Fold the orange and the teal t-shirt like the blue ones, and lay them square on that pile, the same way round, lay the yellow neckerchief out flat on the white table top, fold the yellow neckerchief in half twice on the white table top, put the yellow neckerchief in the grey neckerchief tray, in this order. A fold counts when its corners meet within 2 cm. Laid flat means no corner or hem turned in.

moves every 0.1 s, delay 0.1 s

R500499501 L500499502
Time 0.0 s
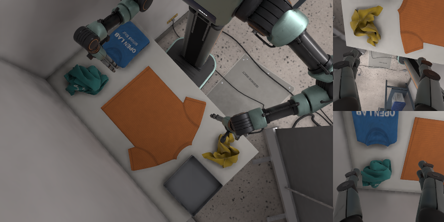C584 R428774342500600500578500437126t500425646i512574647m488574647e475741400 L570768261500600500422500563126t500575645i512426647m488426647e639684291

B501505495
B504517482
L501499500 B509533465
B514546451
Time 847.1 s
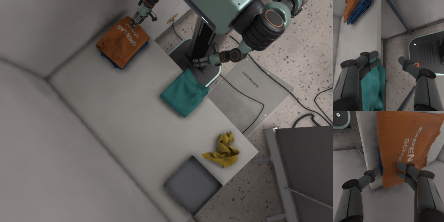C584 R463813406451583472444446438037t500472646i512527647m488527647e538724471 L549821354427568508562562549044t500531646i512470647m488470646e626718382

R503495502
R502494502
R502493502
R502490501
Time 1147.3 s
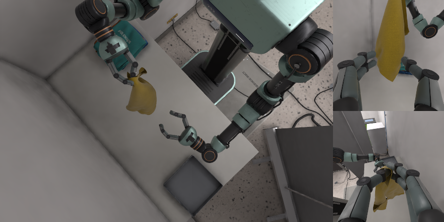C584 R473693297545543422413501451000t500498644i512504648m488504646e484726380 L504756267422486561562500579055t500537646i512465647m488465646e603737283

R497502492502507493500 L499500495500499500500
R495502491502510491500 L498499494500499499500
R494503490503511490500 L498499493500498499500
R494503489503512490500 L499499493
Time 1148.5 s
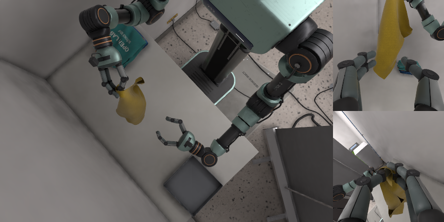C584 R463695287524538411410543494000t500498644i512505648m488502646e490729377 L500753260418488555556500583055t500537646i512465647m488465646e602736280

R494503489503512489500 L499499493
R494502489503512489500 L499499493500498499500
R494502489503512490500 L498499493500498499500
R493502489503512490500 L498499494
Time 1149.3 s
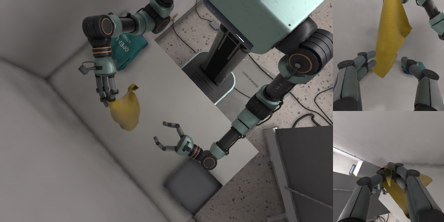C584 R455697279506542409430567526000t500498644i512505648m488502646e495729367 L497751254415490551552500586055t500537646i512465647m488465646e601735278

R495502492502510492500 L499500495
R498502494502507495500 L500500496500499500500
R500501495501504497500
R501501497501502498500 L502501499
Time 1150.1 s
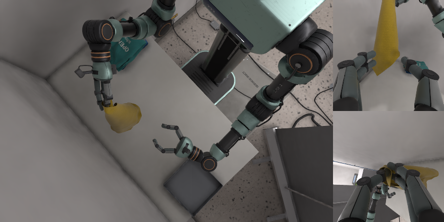C584 R452697276500544410443574536000t500498644i512505648m488502646e497728362 L496751252414491550550500587055t500537646i512465647m488465646e601735276

hold
hold
hold
hold
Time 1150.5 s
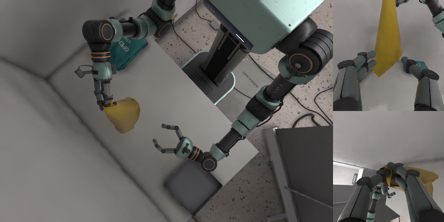C584 R452697276500544410443574536000t500498644i512505648m488502646e497728362 L496751252414491550550500587055t500537646i512465647m488465646e601735276

hold
hold
hold
hold
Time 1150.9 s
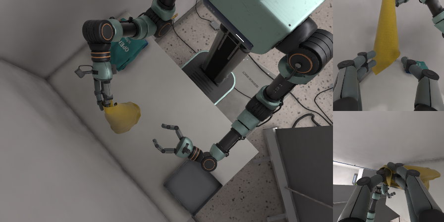C584 R452697276500544410443574536000t500498644i512505648m488502646e497728362 L496751252414491550550500587055t500537646i512465647m488465646e601735276

hold
hold
hold
hold
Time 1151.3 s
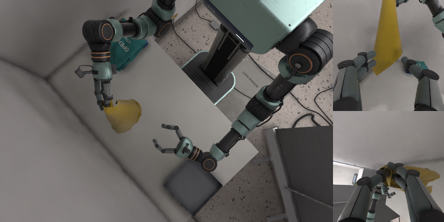C584 R452697276500544410443574536000t500498644i512505648m488502646e497728362 L496751252414491550550500587055t500537646i512465647m488465646e601735276

hold
hold
hold
hold
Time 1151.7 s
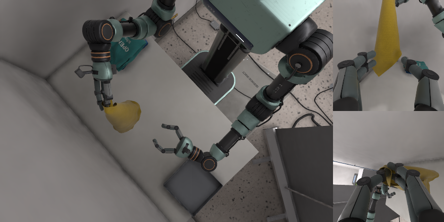C584 R452697276500544410443574536000t500498644i512505648m488502646e497728362 L496751252414491550550500587055t500537646i512465647m488465646e601735276

hold
hold
hold
hold
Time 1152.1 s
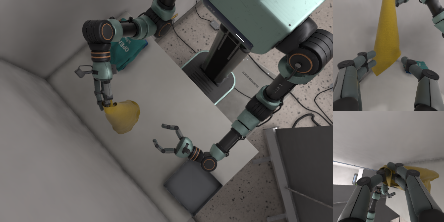C584 R452697276500544410443574536000t500498644i512505648m488502646e497728362 L496751252414491550550500587055t500537646i512465647m488465646e601735276

hold
hold
hold
hold
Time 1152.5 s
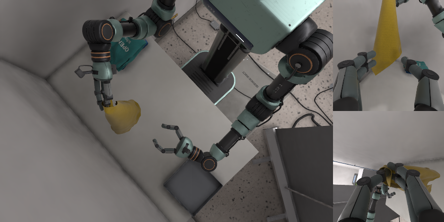C584 R452697276500544410443574536000t500498644i512505648m488502646e497728362 L496751252414491550550500587055t500537646i512465647m488465646e601735276

hold
hold
hold
hold
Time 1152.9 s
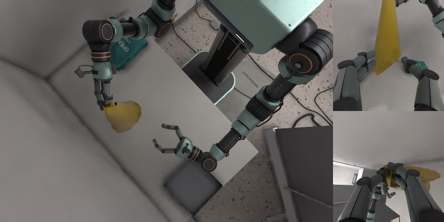C584 R452697276500544410443574536000t500498644i512505648m488502646e497728362 L496751252414491550550500587055t500537646i512465647m488465646e601735276

hold
hold
hold
hold
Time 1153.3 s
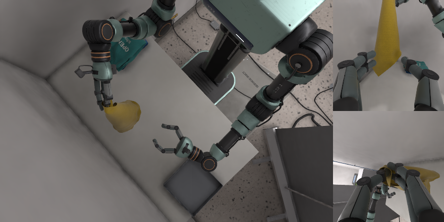C584 R452697276500544410443574536000t500498644i512505648m488502646e497728362 L496751252414491550550500587055t500537646i512465647m488465646e601735276

hold
hold
hold
hold
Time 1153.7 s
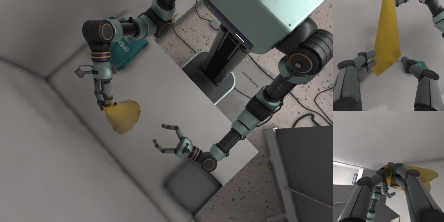C584 R452697276500544410443574536000t500498644i512505648m488502646e497728362 L496751252414491550550500587055t500537646i512465647m488465646e601735276

hold
hold
hold
hold
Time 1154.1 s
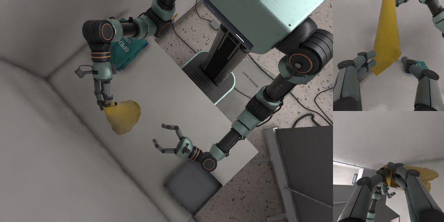C584 R452697276500544410443574536000t500498644i512505648m488502646e497728362 L496751252414491550550500587055t500537646i512465647m488465646e601735276

hold
hold
hold
hold
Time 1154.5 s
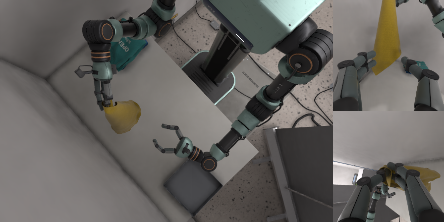C584 R452697276500544410443574536000t500498644i512505648m488502646e497728362 L496751252414491550550500587055t500537646i512465647m488465646e601735276

hold
hold
hold
hold
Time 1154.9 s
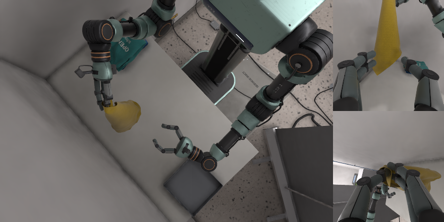C584 R452697276500544410443574536000t500498644i512505648m488502646e497728362 L496751252414491550550500587055t500537646i512465647m488465646e601735276

hold
hold
hold
hold
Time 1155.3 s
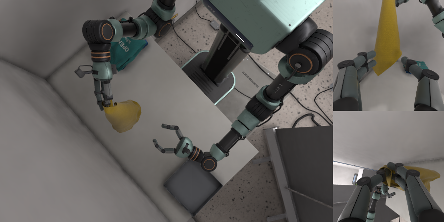C584 R452697276500544410443574536000t500498644i512505648m488502646e497728362 L496751252414491550550500587055t500537646i512465647m488465646e601735276

hold
hold
hold
hold
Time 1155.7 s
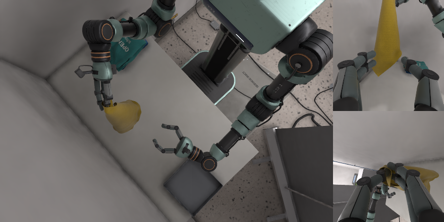C584 R452697276500544410443574536000t500498644i512505648m488502646e497728362 L496751252414491550550500587055t500537646i512465647m488465646e601735276

hold
hold
hold
hold
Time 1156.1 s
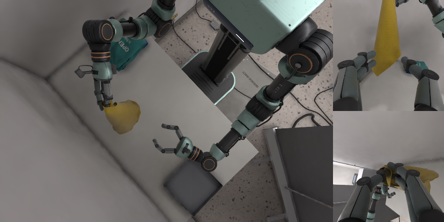C584 R452697276500544410443574536000t500498644i512505648m488502646e497728362 L496751252414491550550500587055t500537646i512465647m488465646e601735276

hold
hold
hold
hold
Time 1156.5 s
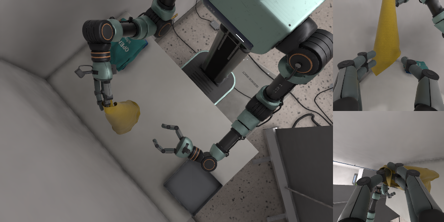C584 R452697276500544410443574536000t500498644i512505648m488502646e497728362 L496751252414491550550500587055t500537646i512465647m488465646e601735276

hold
hold
hold
hold
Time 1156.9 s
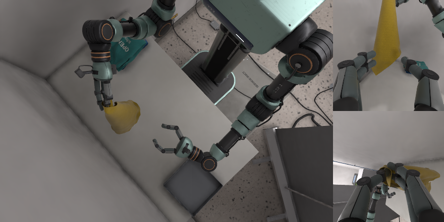C584 R452697276500544410443574536000t500498644i512505648m488502646e497728362 L496751252414491550550500587055t500537646i512465647m488465646e601735276

hold
hold
hold
hold
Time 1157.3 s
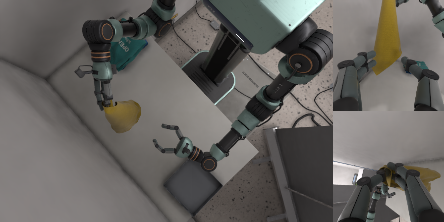C584 R452697276500544410443574536000t500498644i512505648m488502646e497728362 L496751252414491550550500587055t500537646i512465647m488465646e601735276

hold
hold
hold
hold
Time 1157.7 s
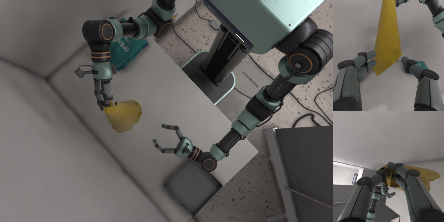C584 R452697276500544410443574536000t500498644i512505648m488502646e497728362 L496751252414491550550500587055t500537646i512465647m488465646e601735276

hold
hold
hold
hold
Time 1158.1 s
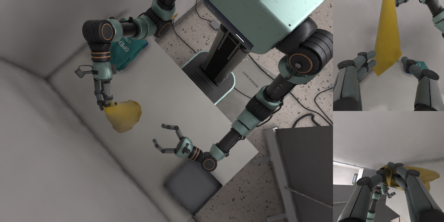C584 R452697276500544410443574536000t500498644i512505648m488502646e497728362 L496751252414491550550500587055t500537646i512465647m488465646e601735276

hold
hold
hold
hold
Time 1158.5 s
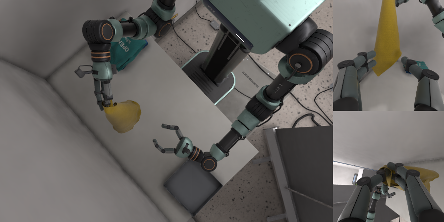C584 R452697276500544410443574536000t500498644i512505648m488502646e497728362 L496751252414491550550500587055t500537646i512465647m488465646e601735276

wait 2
R503500498500500501500
R503500498500499502500
R503501498500498505500
R503501498500497507500
R503501497500496509500
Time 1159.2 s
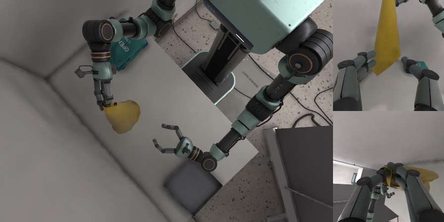C584 R452697276500544410440572535000t500498644i512505648m488502646e497728362 L496751252414491550550500587055t500537646i512465647m488465646e601735276

R502500496500495512500
R502501496500494513500
R502501497500494513500
R502501497501494513500
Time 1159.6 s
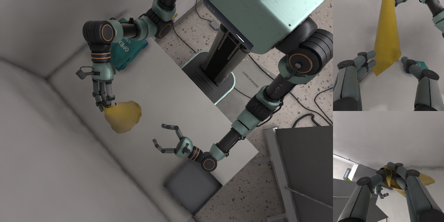C584 R452697275499544410427561530000t500498644i512505648m488503646e498727361 L496751252414491550550500587055t500537646i512465647m488465646e601735276

R502500497501494513500 L501501500
R502500497500494513500
R502501497500494513500
R502502497500494513500
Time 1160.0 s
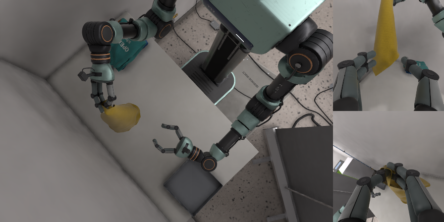C584 R451697275499544410415547524000t500498644i512504648m488503646e498727360 L496751252414491550550500587055t500537646i512465647m488465646e601735276

R502501497500494513500
R502500497500494513500
R502501497501494513500
R502501496501494513500
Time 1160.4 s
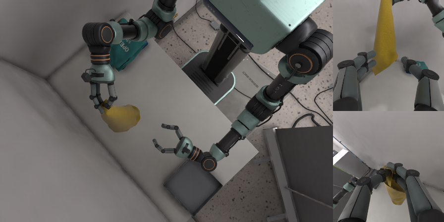C584 R451697274499544410406530516000t500498644i512504648m488504646e498727360 L496751252414491550550500587055t500537646i512465647m488465646e601735276

R502501497501494513500
R502501497500494513500
R502500497500494513500
R503501497500494513500
